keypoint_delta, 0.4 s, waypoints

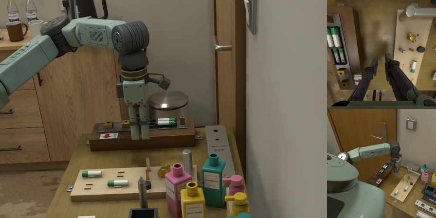R -97 508 1000, 0 100 1, -4 1 -100, 18. Base. Camera 610, -3 41 91, 100 8 0

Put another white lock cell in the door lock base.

R444518377498500499498499499
